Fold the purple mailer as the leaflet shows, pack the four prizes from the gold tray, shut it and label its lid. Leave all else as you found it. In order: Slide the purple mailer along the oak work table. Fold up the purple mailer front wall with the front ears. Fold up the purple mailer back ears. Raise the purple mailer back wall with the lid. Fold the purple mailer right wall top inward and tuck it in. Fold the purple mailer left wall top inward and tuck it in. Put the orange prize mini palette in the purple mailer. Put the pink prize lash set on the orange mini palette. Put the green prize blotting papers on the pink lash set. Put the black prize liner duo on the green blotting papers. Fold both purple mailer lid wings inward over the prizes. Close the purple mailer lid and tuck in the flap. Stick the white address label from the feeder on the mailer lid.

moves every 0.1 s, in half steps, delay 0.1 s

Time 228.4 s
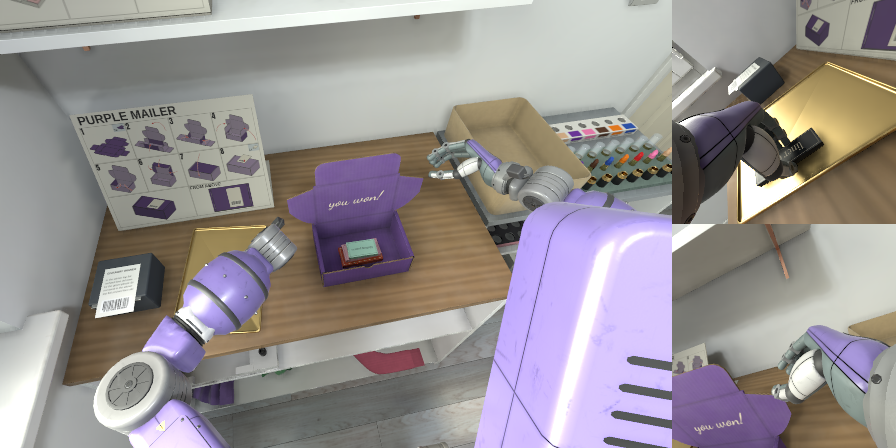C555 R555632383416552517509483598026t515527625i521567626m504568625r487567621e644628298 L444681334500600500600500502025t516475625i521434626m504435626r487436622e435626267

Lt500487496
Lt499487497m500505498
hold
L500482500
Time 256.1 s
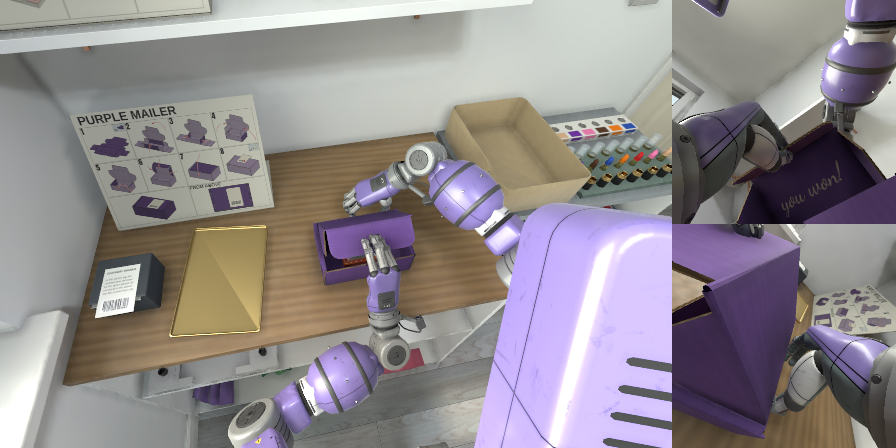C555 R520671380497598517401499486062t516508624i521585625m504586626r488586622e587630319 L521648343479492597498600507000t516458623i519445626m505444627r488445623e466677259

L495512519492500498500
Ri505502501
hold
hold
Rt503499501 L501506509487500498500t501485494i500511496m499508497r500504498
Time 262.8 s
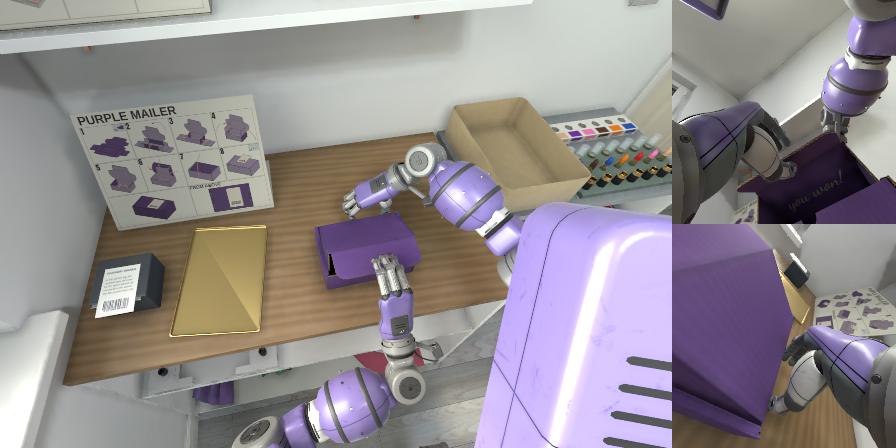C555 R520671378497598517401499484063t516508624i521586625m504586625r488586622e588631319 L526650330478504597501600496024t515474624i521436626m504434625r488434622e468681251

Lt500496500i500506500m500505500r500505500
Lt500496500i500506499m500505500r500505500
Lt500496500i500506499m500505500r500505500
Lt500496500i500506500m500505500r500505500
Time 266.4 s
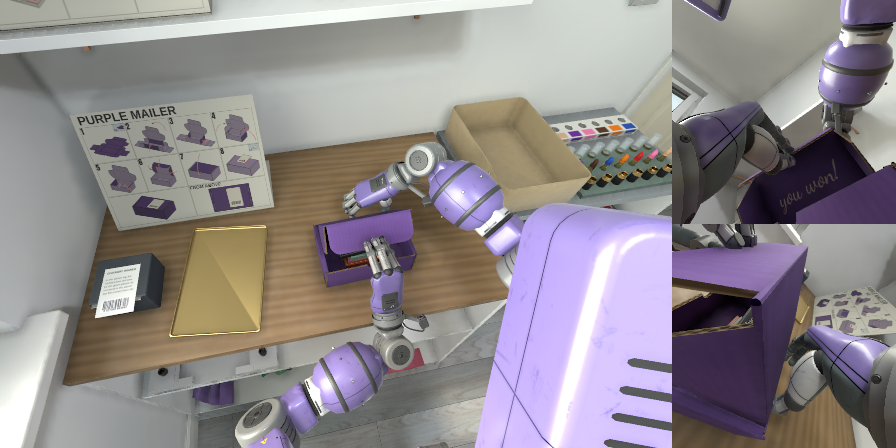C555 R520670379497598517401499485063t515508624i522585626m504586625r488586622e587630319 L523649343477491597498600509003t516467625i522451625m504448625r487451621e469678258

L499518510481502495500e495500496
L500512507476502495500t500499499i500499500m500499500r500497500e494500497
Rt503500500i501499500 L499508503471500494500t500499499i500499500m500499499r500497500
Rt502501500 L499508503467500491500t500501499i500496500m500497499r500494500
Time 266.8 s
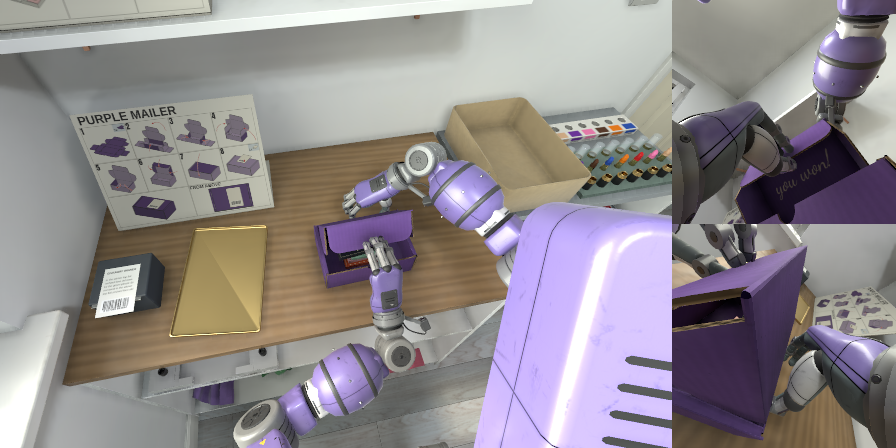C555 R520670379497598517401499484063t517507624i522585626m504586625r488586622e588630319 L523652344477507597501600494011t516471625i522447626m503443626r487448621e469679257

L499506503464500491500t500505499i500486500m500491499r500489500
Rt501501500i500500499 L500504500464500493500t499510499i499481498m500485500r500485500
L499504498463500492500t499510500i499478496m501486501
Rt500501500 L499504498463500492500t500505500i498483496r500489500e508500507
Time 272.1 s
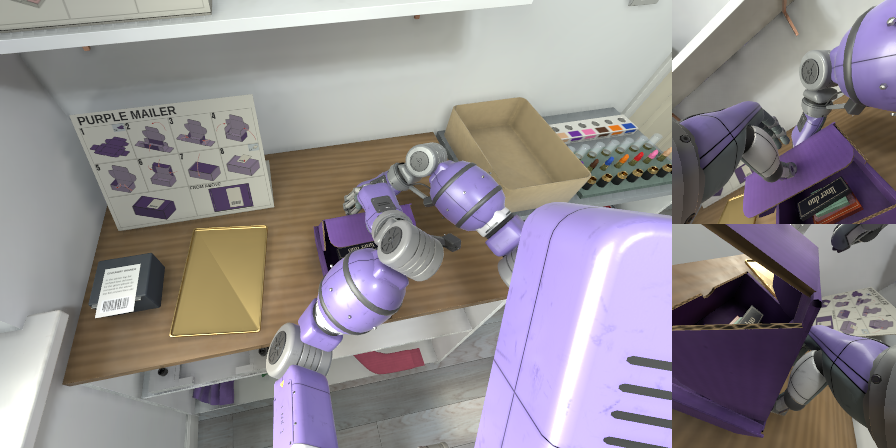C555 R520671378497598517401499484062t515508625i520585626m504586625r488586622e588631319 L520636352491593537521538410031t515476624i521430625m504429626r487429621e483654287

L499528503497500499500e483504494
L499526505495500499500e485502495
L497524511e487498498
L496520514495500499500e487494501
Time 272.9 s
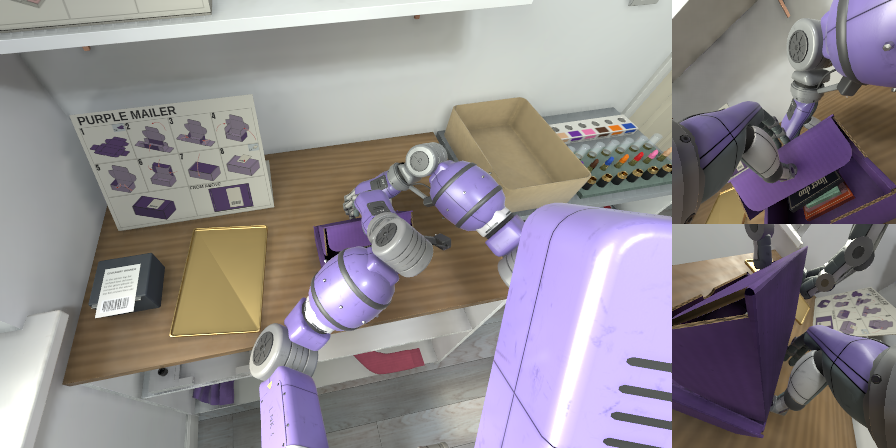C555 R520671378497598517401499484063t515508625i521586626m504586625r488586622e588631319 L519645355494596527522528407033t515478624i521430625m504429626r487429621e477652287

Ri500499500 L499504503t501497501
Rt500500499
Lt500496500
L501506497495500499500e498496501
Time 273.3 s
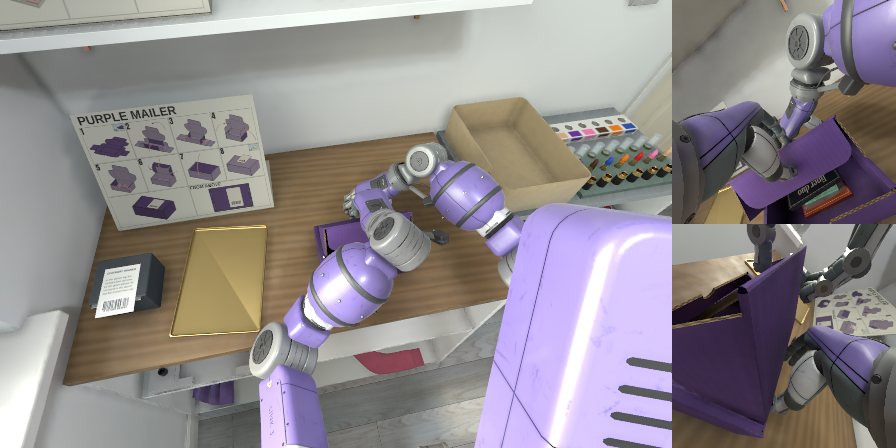C555 R520671378497598517401499484062t515508624i521585625m504586625r488586622e588631319 L519645355494596526522527406033t515479625i521430625m504429626r487429621e477652287

L501510490489500497500t500495499e495490503
L502514487489498497500e492492502
L501518490493498500500e490498499
Rt500500501 L501520490501500502500e484504493
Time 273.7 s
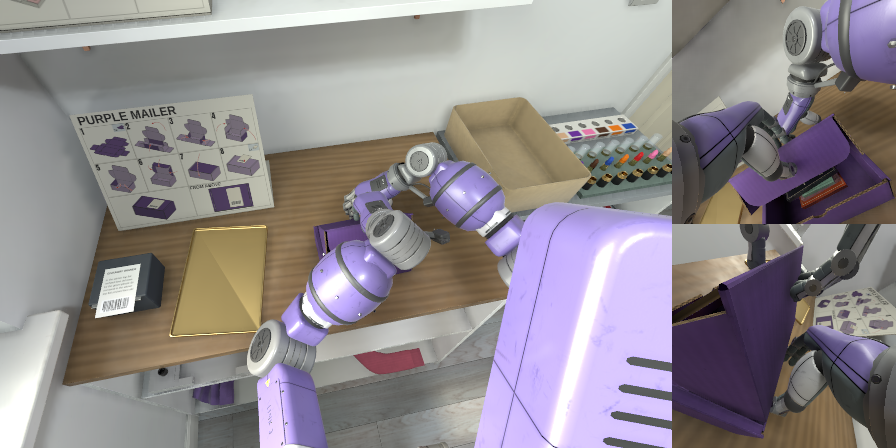C555 R520671378497598517401499484062t515508624i521585625m504586625r488586622e588631319 L519647352495598520523520405031t515476625i521430625m504429626r487429621e476650288

L502524487508500502500e478512485
Ri500501500 L502524487515500503500e480520482
L502524487518500503500e482524478
L504526486519500505500m500501500
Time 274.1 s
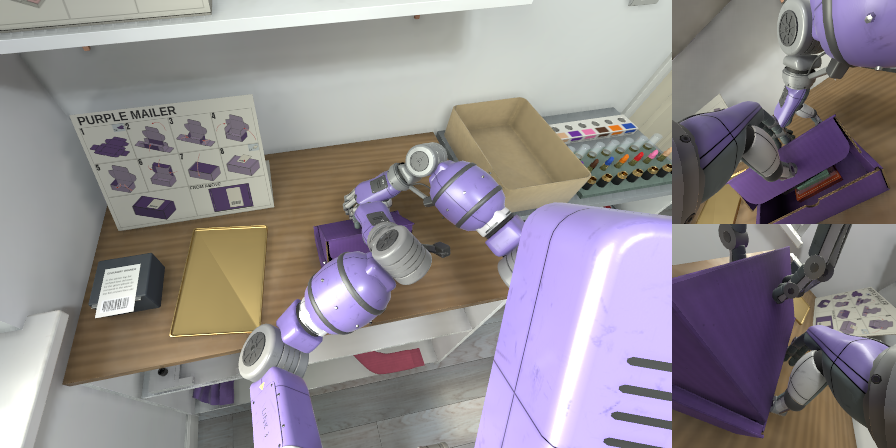C555 R520671378497598517401499484063t515508625i521585625m504586625r488586622e588631319 L520651350494596527522528407032t515477625i521430625m504429626r487429621e472653284

L502524487520500507500
L502516492514500504500
hold
Lt501496499m500501499
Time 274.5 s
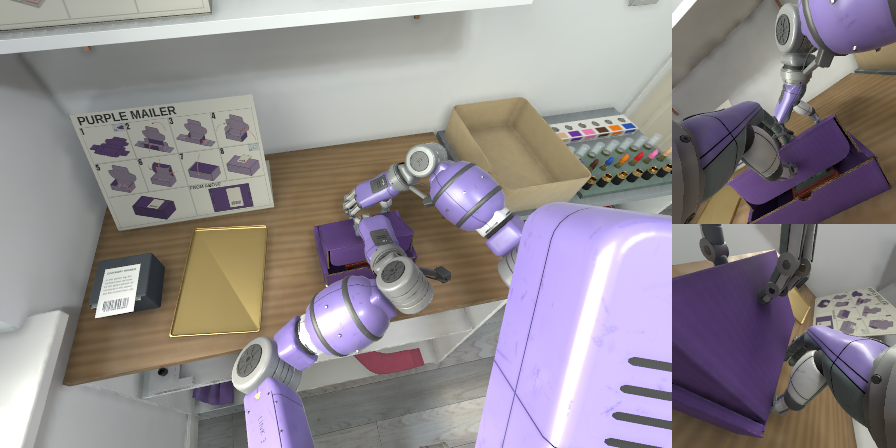C555 R520671378497598517401499484063t515508625i520586625m504586625r488586622e588631319 L520654348491592538521539410032t515477625i521430625m504429626r487429621e470657281

Ri501500500
Rt500500499 Lt501495499
L501508497507500500500m500502500
L502514492514500504500
Ri501499499 L503518489515500505500i500501500
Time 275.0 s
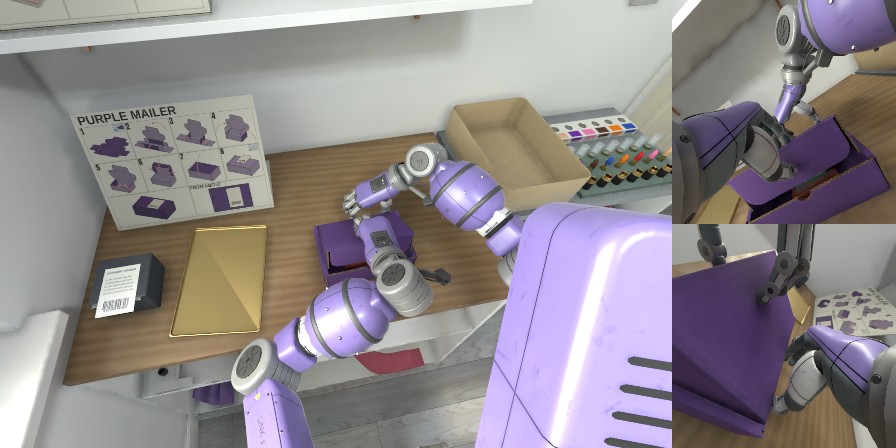C555 R520671378497598517401499484063t515508624i521586625m504586625r488586622e588631319 L521655347490591541521542412032t515477624i521430625m504429625r487429621e469658279

L503518489514500504500
Rt500500501 L503516489510500501500m501503499
Ri501501500 L503516489
Lt500494499i500503499
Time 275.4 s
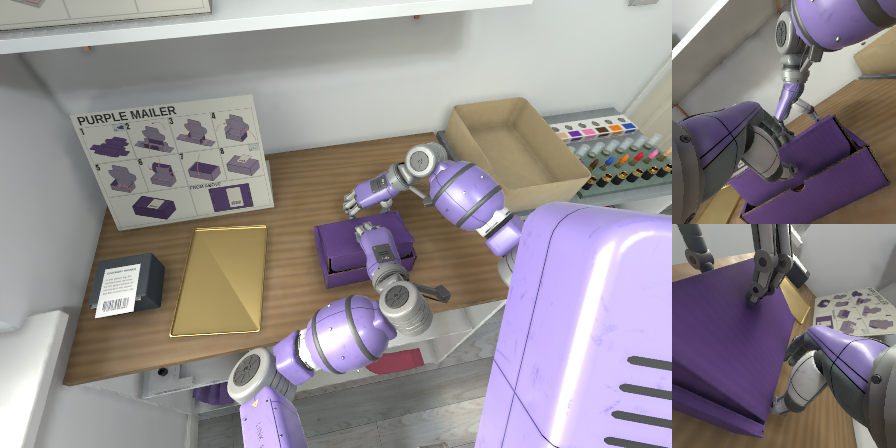C555 R520671378497598517401499484062t515508624i521584625m504586625r488586622e588631319 L521658345488587548520550416034t515477624i521428626m504428626r487429621e467661276

Ri500501501 Lm500505498
Li500504499m500506498
Lm500507498
Lt500498499i500500499m500503498r500496500
L505500497t500504500i500493500m500496499r500491500
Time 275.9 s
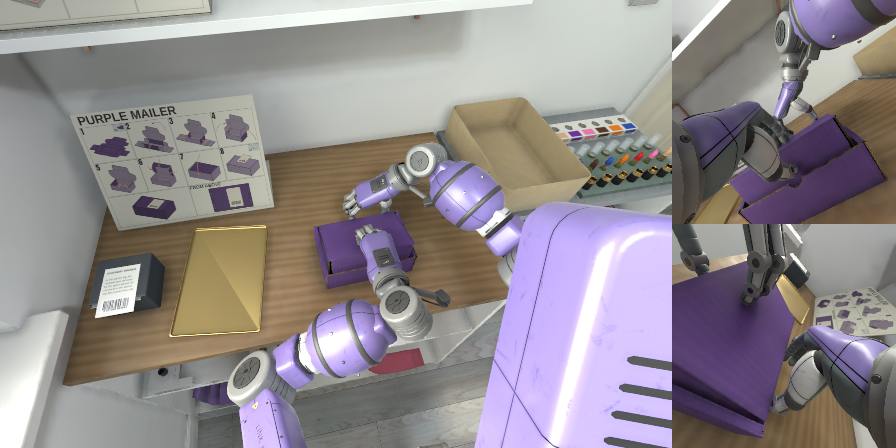C555 R520671378497598517401499484063t515508625i521586625m504586625r488586622e588631319 L521659345488587549520550416034t515477624i521429625m504427626r487429621e467662276

L510500494t500507500i500491500m500494499r500490500
L508502491t500508500i499491500m500493500
L505506488497500499500i500496500
L503512485495498499500i500499500
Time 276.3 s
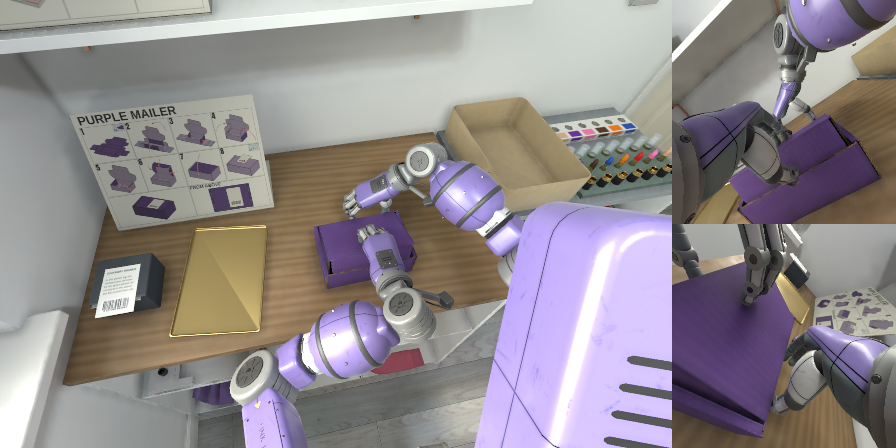C555 R520671378497598517401499484063t515508625i521586625m504586625r488586622e588631319 L523660343488587548520550415049t515484624i521419625m504421625r487419621e468663276

L504516484495498499500
L504520484i500502500e497506495
L504524486m500502500
L503526489497500499500
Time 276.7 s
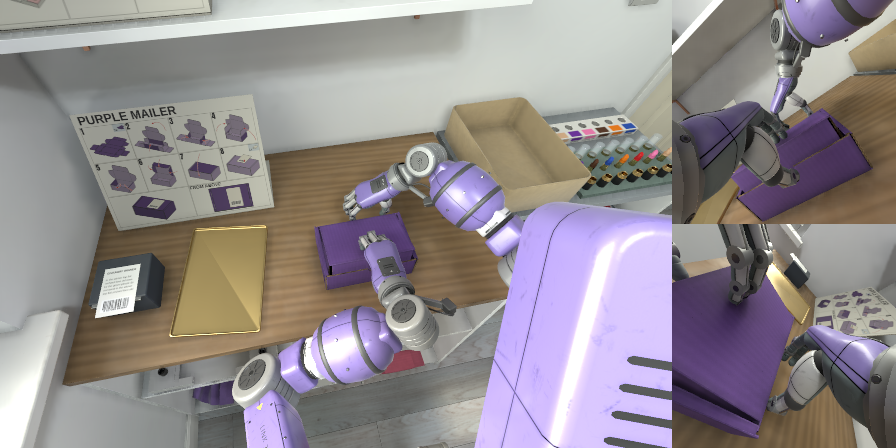C555 R520671378497598517401499484063t515508625i521586626m504586625r488586622e588631319 L523663340489588546521547414053t515486624i521419625m504418625r487419621e468664275

L500526493i500502500m499503500
L501522497497500499500
L499520498i500502500m499504500
L500514500
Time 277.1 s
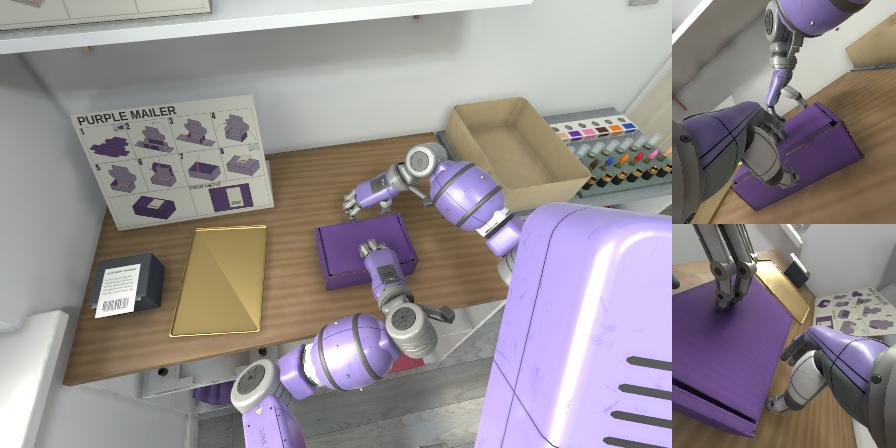C555 R520671378497598517401499484063t515508625i521586626m504586625r488586622e588631319 L524668338489589545521546414053t515486624i521420625m504418625r487419621e468666273

L500510500m500505500
Li500499500
Li500499500m501504500
hold
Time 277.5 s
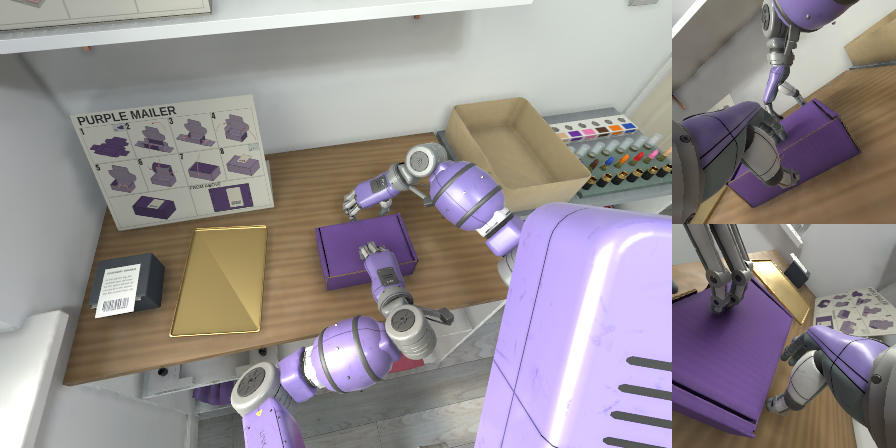C555 R520671378497598517401499484063t515508625i521586626m504586625r488586622e588631319 L524669338489589545521546414052t515486624i521420625m504419626r487419621e468667272

Lm501505500
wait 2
Le506510494
Le521530481
Lm501505499e536546467
Le545550462
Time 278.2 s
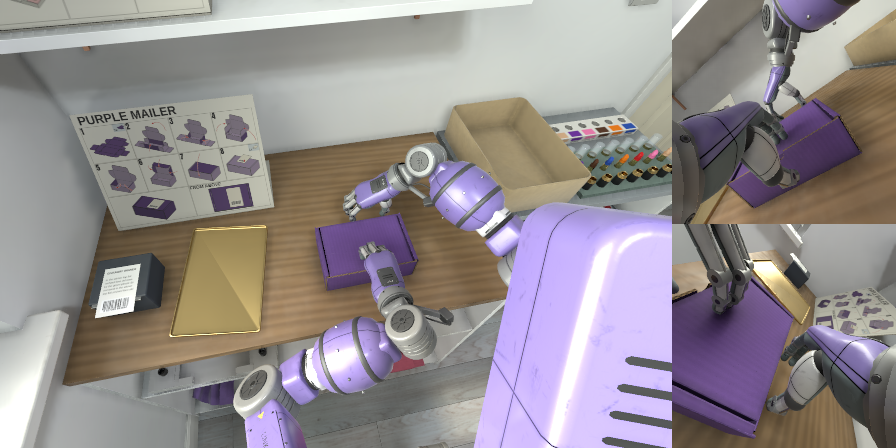C555 R520671378497598517401499484063t515508625i521586626m504586625r488586622e588631319 L524669338489589545521546414052t515486624i521420625m504419626r487419621e472672269

Le549546460
R499498503t500502500i500496500m500496500r500496500 L500498500t500496500i500504500m500506500r500504500e544536468
R498492508t500508500i500491500m500490500r500491500 L501484495t500491500i500509500m500510500r500509500e524512493
R497482511t500510500i500488500m500488500r500488500 L491466489t500494500i500503500m499501500r500506500e502494511
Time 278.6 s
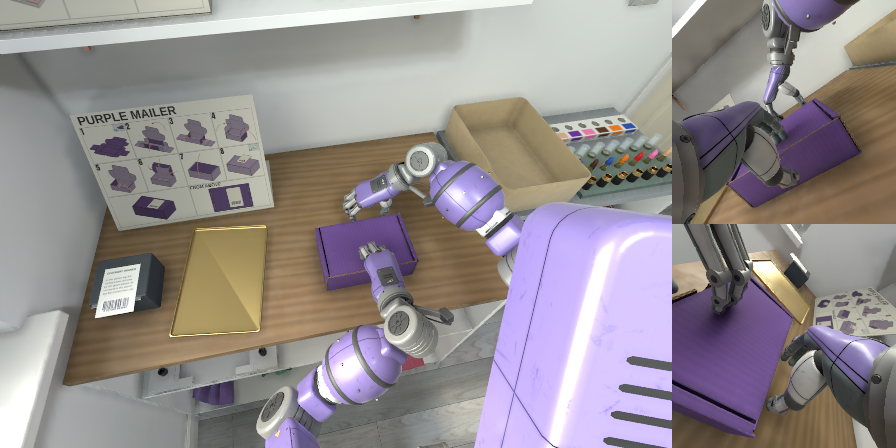C555 R520670379497598517401499484060t515509625i521583626m504584625r488584622e587630319 L524669338489589544521545414047t515485624i521422625m505422625r487421621e480679263

R497472506t500510500i500488500m500488500r500488500 L461448485t501482497i500509499m500503499r500506500e478484513
R498468501t500510500i500488500m500488500r500488500 L432442486503500501500t500502500i500501500m500501500r500501500e461488500
R500468500t500510500i500487500m500488500r500488500 L414454495509502504500t500499500i500504500m500505500r500503500e446496478
R502472499t500511500i500487500m500487500r500488500 L405470504515502505500t500502501m499500500e428498461
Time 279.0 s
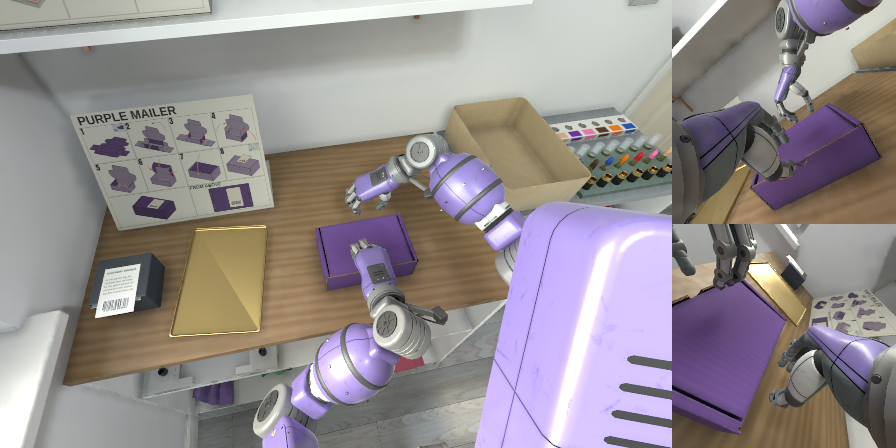C555 R520664380496598517401499484032t515521625i521568626m504568626r488569622e586626320 L514658335489588546521547414032t515475623i521429625m504427625r487427621e473676263

R500472500t500512500i500494500m500494500 L402480511518500503500t501484497i500509498m500503499e419494448
R500470500t500511500i499494500m500494500r500494500 L397484514520500502500t500500501i500501500m500502500
R503474498498502501500t501506498i499495499m500497499 L399486513521502504500t500504501i500498501m500502501
R511478496t500501499i500498499m500499499r500499500 L400488507519502505500t499508502
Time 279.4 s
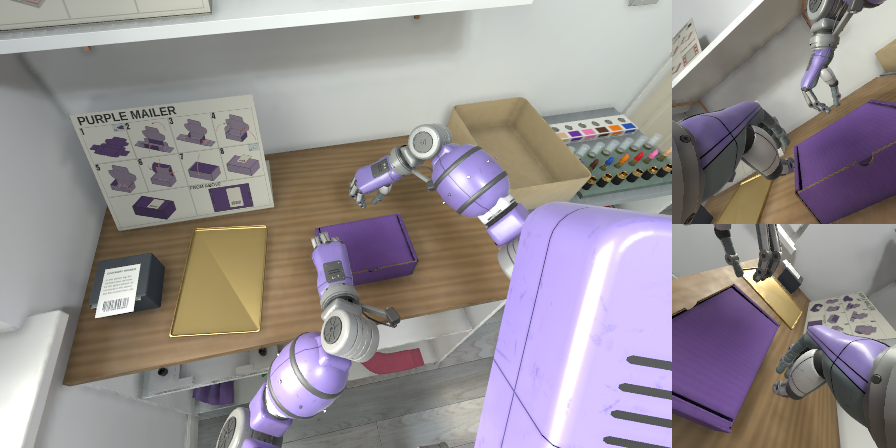C555 R520658380496598517401499484009t515534625i521558626m504558626r488558622e586623320 L492653338487581557518559421024t515470624i521433625m504430625r487429621e455674249

R517482493497504499500t500502500m500499500r500499500 L401490497516500504500i500498500
R520486491496506500500i500501500 L400494487515500503500t500501500e426466409
R523494491496508500500 L402500471513500502500
R524498490495508499500 L402502460510500501500
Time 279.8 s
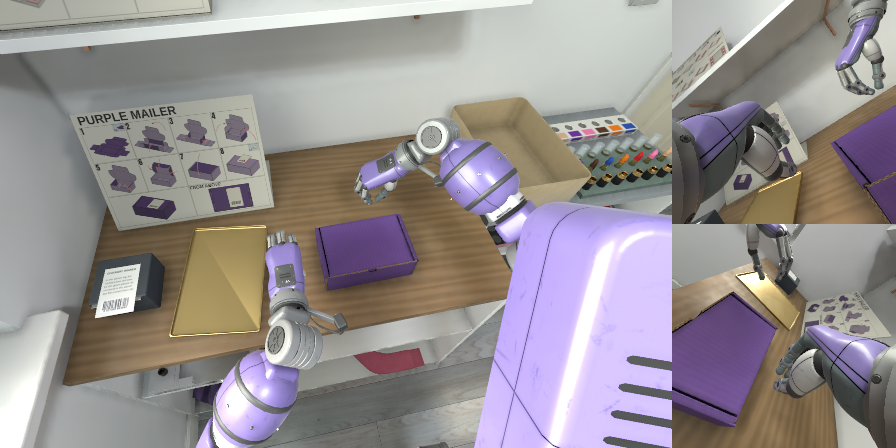C555 R524654378497599515401498488005t515537625i521557625m504557626r488557622e592624320 L470651337486573567516568429031t515476625i521430625m504430626r487429621e440667230

R524500490495508499500 L407502455508500502500
R523502489496508500500 L411502455506500503500
R526502489496508500500 L407504452506500503500
R526500489496508500500 L410504453507500500500
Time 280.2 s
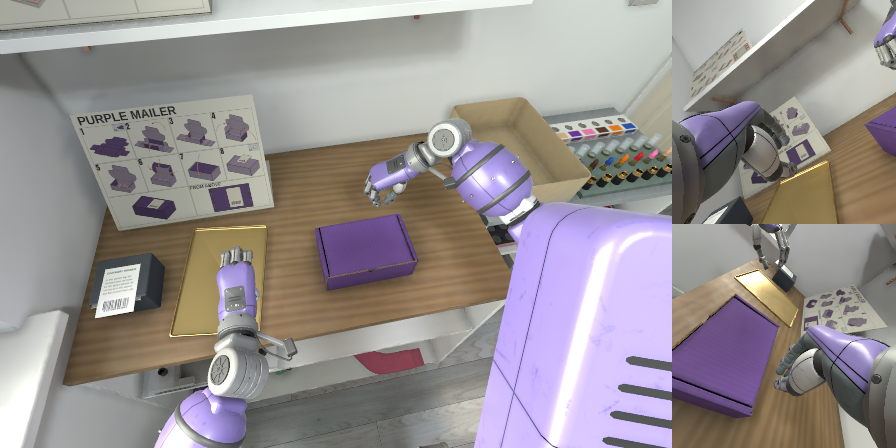C555 R529655376498599512400499494004t515537625i521556625m504556626r488557622e599626319 L450651327485569571514573433031t515476625i521430625m504430626r487429621e432656207

R524502490495508499500 L407504452507500500500
R523502489495506499500 L408504454508500502500
R524502490496506500500 L406504453506500503500
R524500490496508500500 L407504452506498503500
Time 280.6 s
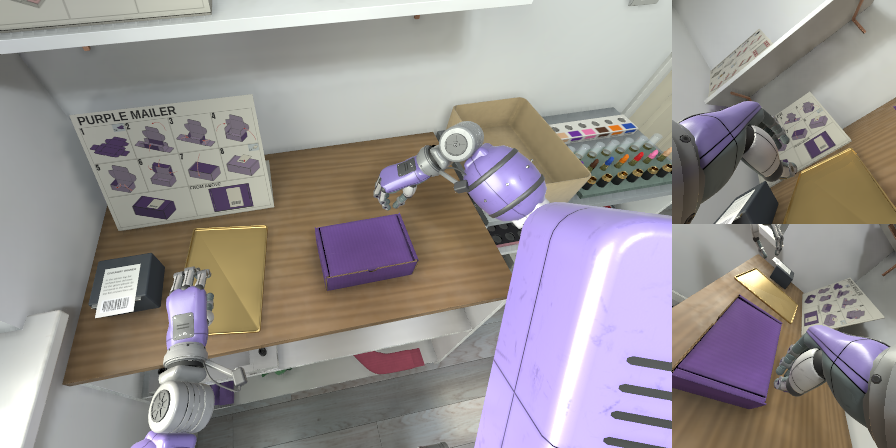C555 R535655373499600508400499500004t515537625i521556625m504556626r488557622e605627318 L430652317485564575513576437031t515476625i521430625m504430626r487429621e434650190

R524500490496508500500 L407504452508498502500
R524502490496508500500 L408506454507500500500
R524502490495508499500 L408506457505500501500
R524500490495508499500 L409512463508500502500
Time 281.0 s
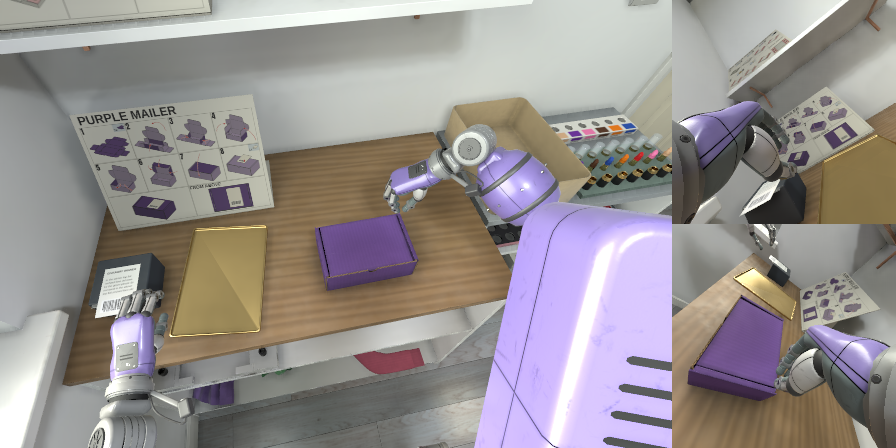C555 R540655371499600505400499506004t515537625i521556625m504556626r488557622e610629317 L410653306484560578512580441031t515476625i521430625m504430626r487429621e435643181

R523502489496508500500 L410528473508500502500
R524502490496508500500 L412542484508500502500
R524502490496506500500 L430546499508500502500
R520500491496506500500e524496493 L449542504507500500500
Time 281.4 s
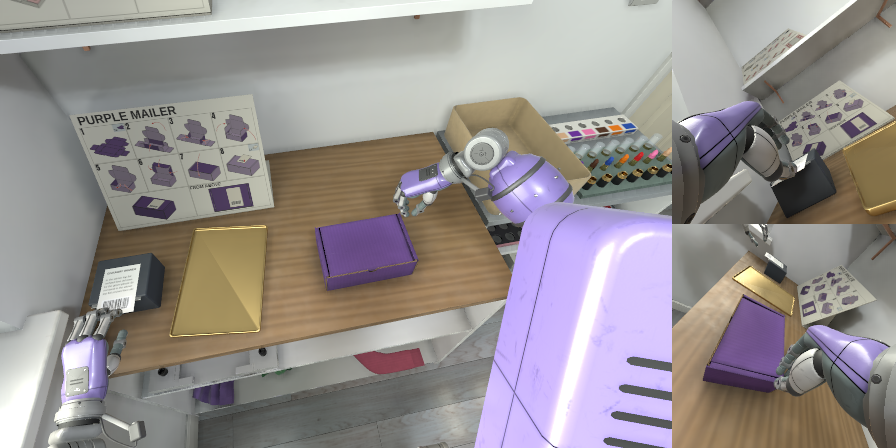C555 R545655369500600502401500512004t515537625i521556625m504556626r488557622e616630315 L391659301484555582511583446031t515476625i521430625m504430626r487429621e433644186

R513500495 L472524504
L492508502
hold
hold
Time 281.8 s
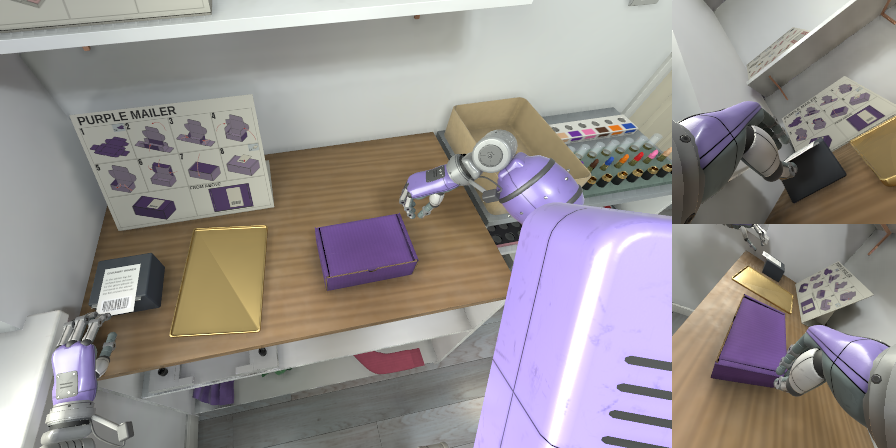C555 R548655368500600500401500514004t515537625i521556625m504556626r488557622e618629315 L386664302484553583510585448031t515476625i521430625m504430626r487429621e433646188

L497508518501498502500t500495500i500503501m500505500r500503500
L492516535t500494500i500504501m500506500r500505500
L490514543i500505500m500506500
L491508540t500495500i500507500m500506500r500505500
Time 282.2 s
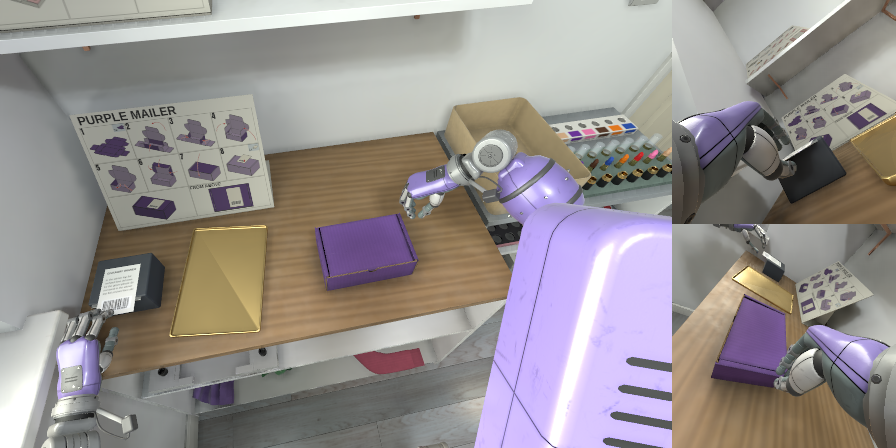C555 R548655368500600500401500514004t515537625i521556625m504556626r488557622e618629315 L385665306483552583510585449025t515473625i521432626m504434626r487432621e432648192

L494504529t500496500i500507500m500506500r500504500
L497502518t500496500i500506500m500506500r500504500
L499500510t500495500i500507500m500506500r500505500
Lt500495500i500507500m500506500r500505500
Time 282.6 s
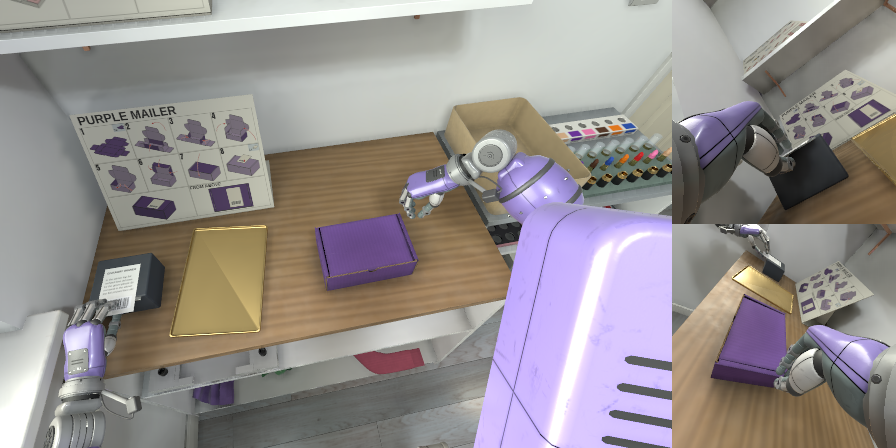C555 R547655368500600500401500514004t515537625i521556625m504556626r488557622e618629315 L384667313483553583510585448011t515467625i521440626m504442626r487438621e430649199

L500500500t500495500i500507500m500506500r500505500
Lt500495500i500506499m500505499r500505500
Lt500494500i500503499m500501499r500505500
Lt500495498i500505498m501504498r500508500
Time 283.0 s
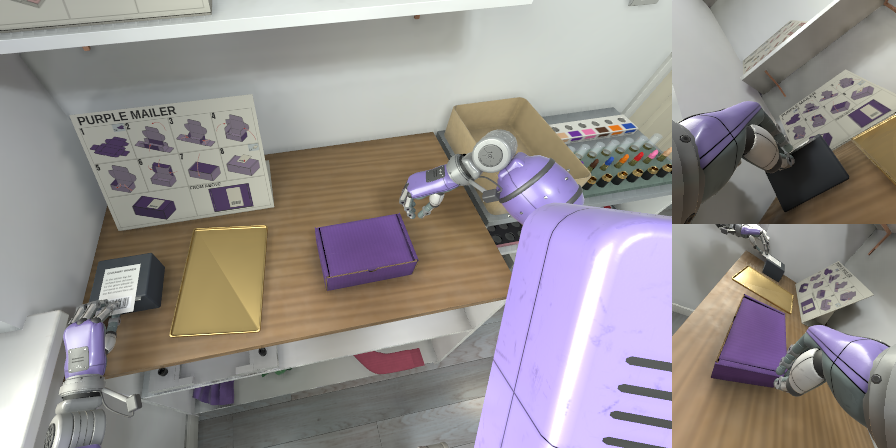C555 R548655368500600500401500514004t515537625i521556625m504556626r488557622e618629315 L384666313483552583510585449003t515464625i521446627m504446627r487443621e430649199

Lt501491496i499507497m501505497r500508500
Lt501488495i499510496m501507497
Li499509497r501502499
Lm500505498r501503499
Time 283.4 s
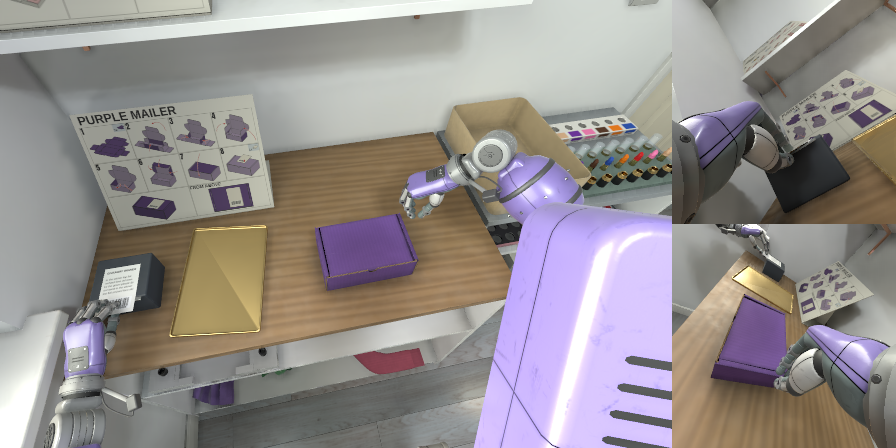C555 R548655368500600500401500514004t515537625i521556625m504556626r488557622e618629315 L384666313483552584510585449000t515462624i521448626m504447626r487450622e430649199

hold
L500500500r501503499
L501496497
L501492495
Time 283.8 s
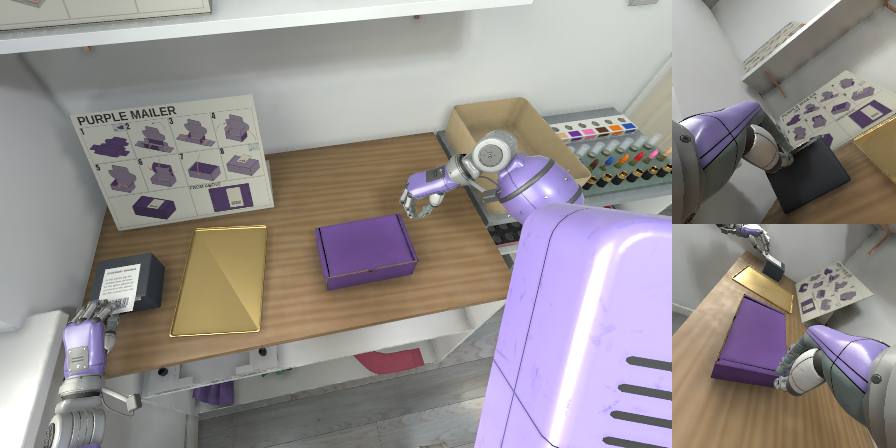C555 R548655368500600500401500514004t515537625i521556625m504556626r488557622e618629315 L384665313483552584510585449000t515461624i521448626m504448626r487450622e430648198

L502486492
R502500499 L503478489499500498500
L503472485
L502464483
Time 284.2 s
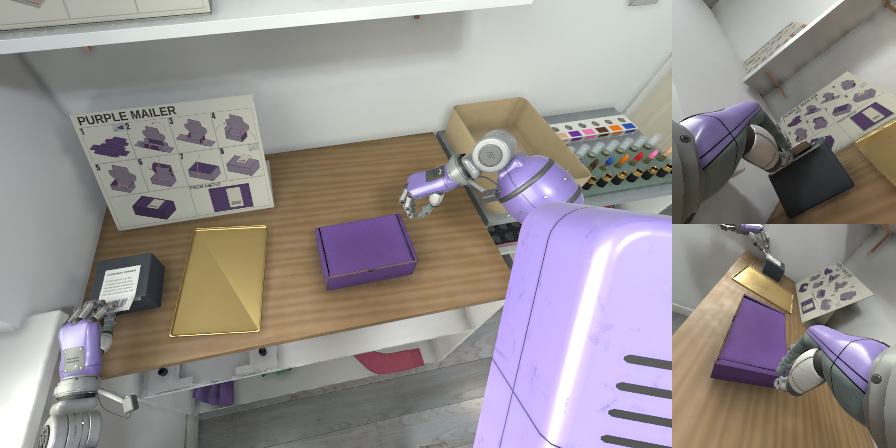C555 R548655368500600500401500514004t515537625i521556625m504556626r488557622e618629315 L384662311483553583511585448000t515460624i521449626m504449625r488451622e429645195

L504454479
L506442471
L509436460
L520434447
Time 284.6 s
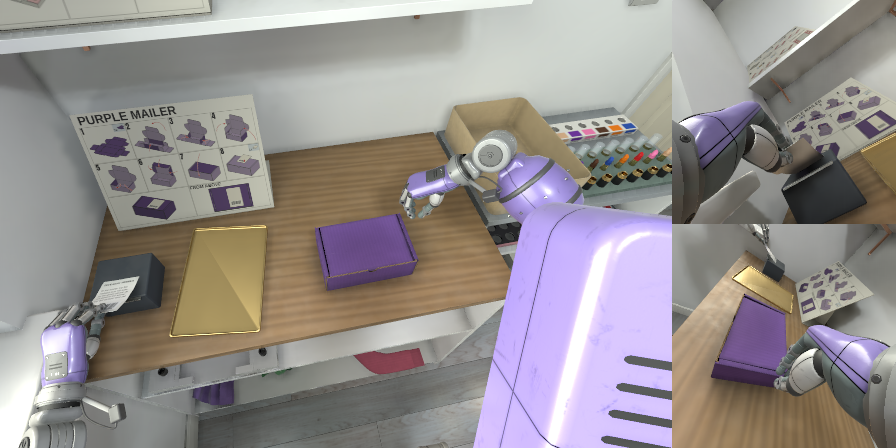C555 R548655368500600500401500514004t515537625i521556625m504556626r488557622e618629315 L385651306483553583511585448000t515460624i521449625m504449625r488452621e430638188

L534438443
L562456471
L586478508
L598492533500500500500
